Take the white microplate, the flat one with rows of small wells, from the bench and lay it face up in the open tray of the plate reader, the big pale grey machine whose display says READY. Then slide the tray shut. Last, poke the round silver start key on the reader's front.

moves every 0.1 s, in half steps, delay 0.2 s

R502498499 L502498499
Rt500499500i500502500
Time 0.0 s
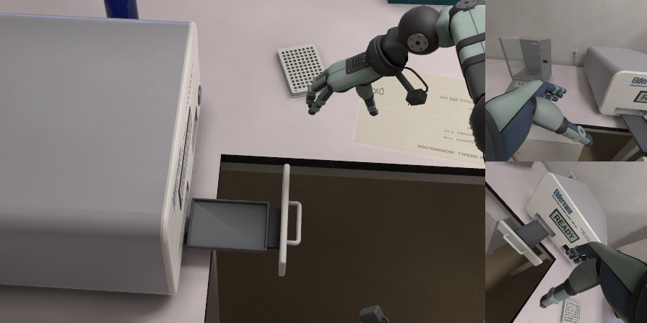C555 R541761456500600500400500507081t513490603i518589604m503590605r489590602e582697399 L513766356470561573593502537081t513510603i518411604m503411605r489410602e558711273

Rt500493497i500508496m500505498r500502499
Rt500486493i500514492m500511494r500508496
Rt499483489i500518488m500516489r500512493
Rt499486489i500515489m500515488r500518488
Rt500492492i500511491m500511491r500513490
Ri500506494r500508493
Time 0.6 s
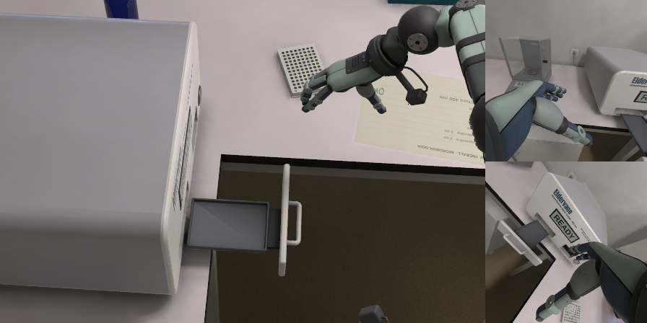C555 R541761456500600500400500507081t512474595i518602598m503603597r489599597e582697399 L513766356470561573593502537081t513510603i518411604m503411605r489410602e558711273

Ri500505495
Ri500504495r500502498
Rt500499499i500504495r500501499
Ri501504495
Ri501504495
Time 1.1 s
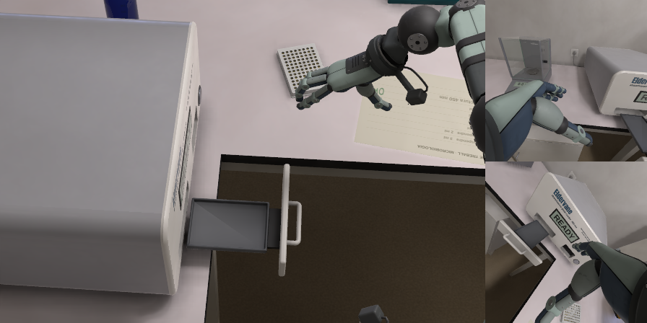C555 R541761456500600500400500507081t512469590i517609593m503611591r489611588e582697399 L513766356470561573593502537081t513510603i518411604m503411605r489410602e558711273

Ri501503496
Ri500502496
hold
Ri500501497
R504500501i500499500
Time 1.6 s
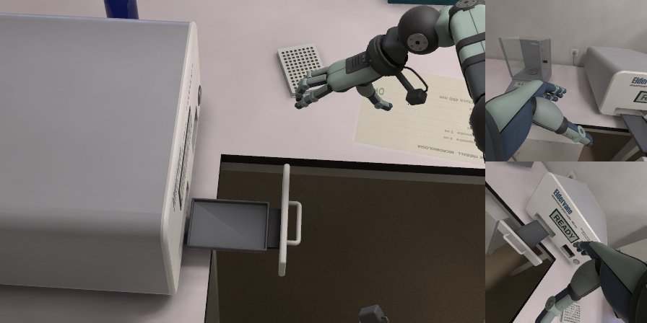C555 R541761456500600500400500507081t512469589i518611591m503611591r489611588e582697399 L513766356470561573593502537081t513510603i518411604m503411605r489410602e558711273

R507510515497502503500
R509522533493506504500 L504500499
R512534555487508506500
R515544573484510507500
R518552582482512508500
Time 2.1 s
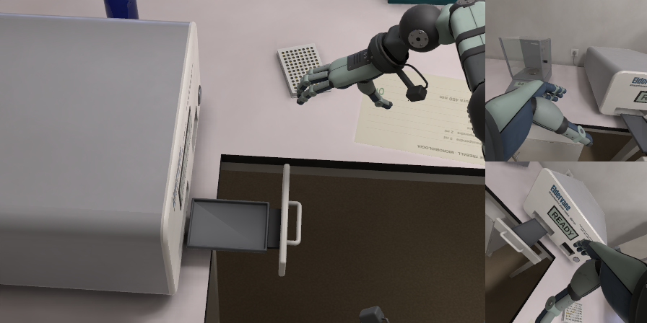C555 R542764461498600496401498510081t512469589i518610590m503611591r489611588e582697403 L513766356470561573593502537081t513510603i518411604m503411605r489410602e558711273

R520556586480514511500
R520556586480514511500
R520556586480514511500
R520556588480514511500
R520558586480514511500
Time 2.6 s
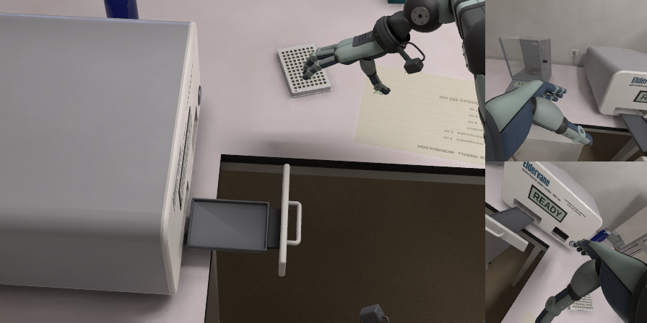C555 R546778483488597479403493522081t512469589i518610590m503611591r489611588e586702434 L513766356470561573593502537081t513510603i518411604m503411605r489410602e558711273

R518560582480514511500
R518562576480514511500
R516566568482514510500e536594577
R514570563482514510500e529606569
R512572551482512508500e529608556
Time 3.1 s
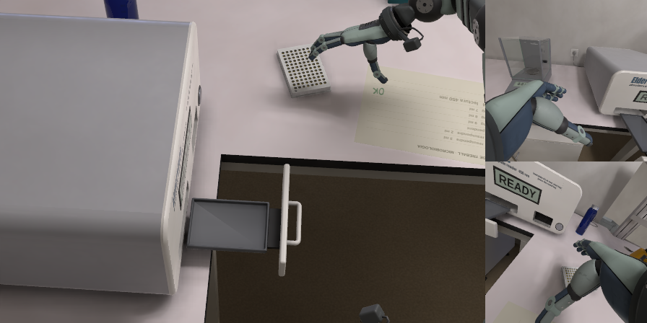C555 R550795506475589463407489536081t512469589i518610590m503611591r489611588e599721462 L513766356470561573593502537081t513510603i518411604m503411605r489410602e558711273

R511568541484512509500e527604544
R509554529490510508500e520584529
R507540516493506504500e514564517
R504520507
R503504501
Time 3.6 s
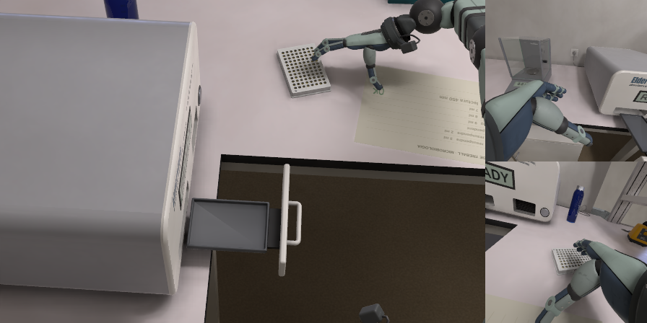C555 R552812518465581454412489547081t512469589i518610590m503611591r489611588e606747476 L513766356470561573593502537081t513510603i518411604m503411605r489410602e558712273

R501498497
hold
hold
hold
R503496497 L501498497
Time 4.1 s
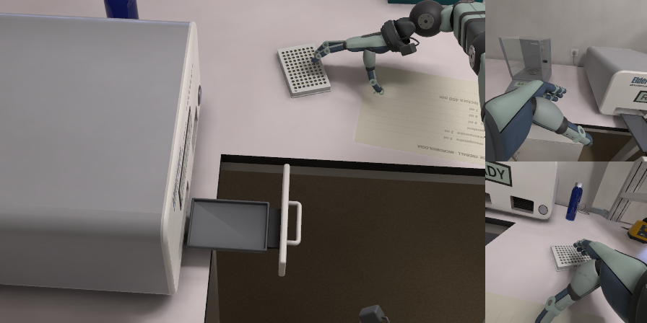C555 R552814519464581453413489548081t512469589i518610590m503611591r489611588e607752477 L513766356470561573593502537081t513510603i518411604m503411605r489410602e558712273

hold
R503496495
hold
hold
hold
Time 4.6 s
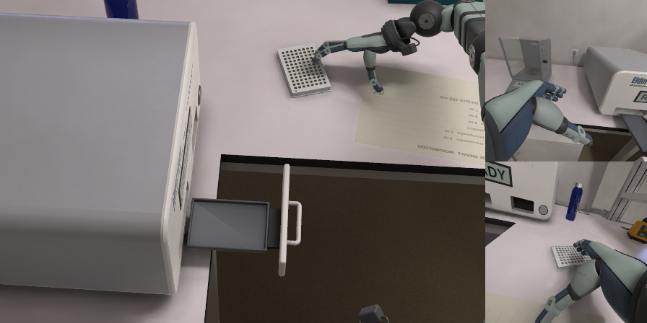C555 R552814518464581453413489548081t512469589i518610590m503611591r489611588e607751477 L513766356470561573593502537081t513510603i518411604m503411605r489410602e558712273

R502500499
R499506498
R497508499
R497508499
R499508498
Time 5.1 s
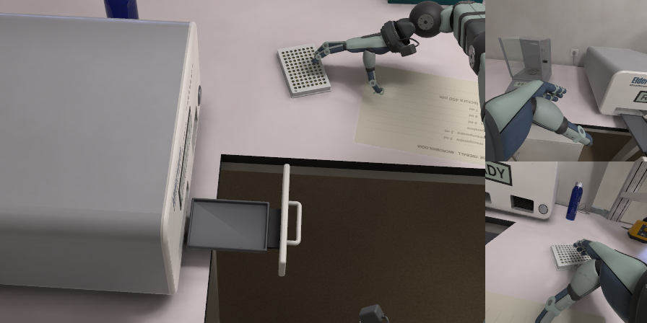C555 R552815518464581453413489548081t512469589i518610590m503611591r489611588e607752477 L513766356470561573593502537081t513510603i518411604m503411605r489410602e558712273

R499508498
R499508498
R501510497
R503510497
R503508497
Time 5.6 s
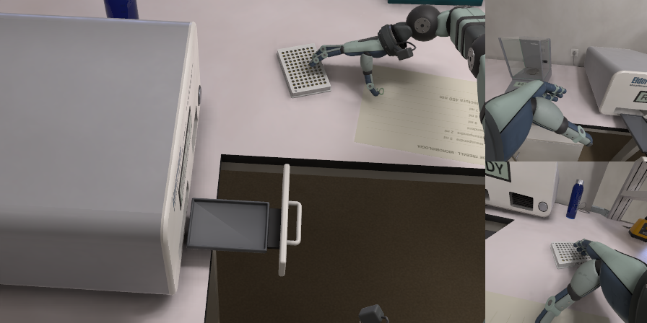C555 R551818519464581453413489548081t512469589i518610590m503611591r489611588e607754477 L513766356470561573593502537081t513510603i518411604m503411605r489410602e558712273

R501508497
R501498497
Rr499499501
hold
hold
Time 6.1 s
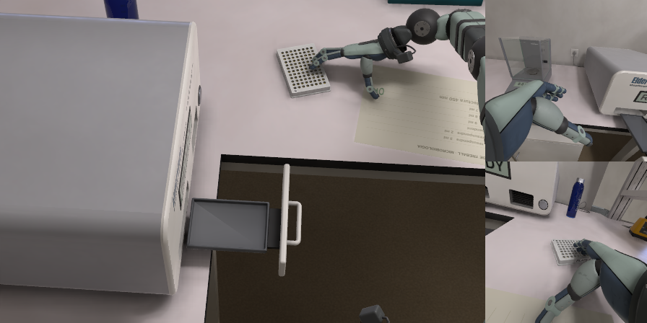C555 R551819519464581453413488548081t512469589i518610590m503611591r490612587e607756477 L513766356470561573593502537081t513510603i518411604m503411605r489410602e558712273

hold
Rr499499501
hold
R505498488
R506500475
